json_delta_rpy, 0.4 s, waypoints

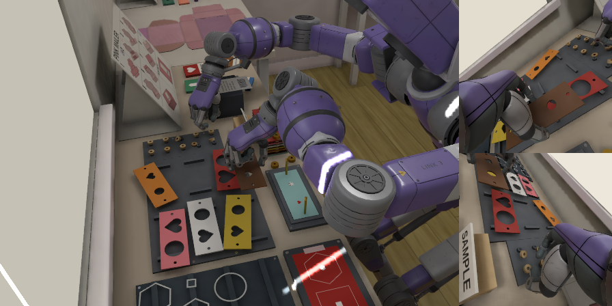R 563 -296 32, 0 0 -100, 71 71 0, 9, tips 17 30 106, 18 64 107, 7 44 74, -10 40 66. L 514 -55 78, 1 -1 -100, -100 2 -1, 37, tips 15 -11 125, 15 -81 126, 6 -44 70, -10 -40 62. Base. Camera 664 669 717, -12 -77 -63, -98 21 -7

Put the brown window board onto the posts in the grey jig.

{"right": {"position": {"x": 0.0, "y": 0.0, "z": 0.3}, "rotation": {"roll": -0.1, "pitch": 0.0, "yaw": 0.0}, "thumb": {"thumb_x": 0.0, "thumb_y": -0.1, "thumb_z": 0.0}, "index": {"index_x": 0.0, "index_y": 0.1, "index_z": 0.1}, "middle": {"middle_x": 0.0, "middle_y": 0.0, "middle_z": 0.1}, "ring": {"ring_x": 0.5, "ring_y": 0.0, "ring_z": -0.3}}, "left": {"position": {"x": -77.1, "y": 55.2, "z": -0.8}, "rotation": {"roll": 0.5, "pitch": 0.5, "yaw": 1.0}, "grip": 0.23, "thumb": {"thumb_x": 0.1, "thumb_y": -3.6, "thumb_z": -0.1}, "index": {"index_x": 0.4, "index_y": 3.3, "index_z": -0.1}, "middle": {"middle_x": 0.0, "middle_y": 0.0, "middle_z": -0.1}, "ring": {"ring_x": 0.0, "ring_y": 0.0, "ring_z": -0.1}}, "base": {"forward": -0.2, "left": -0.2, "turn_left": 0.0}}
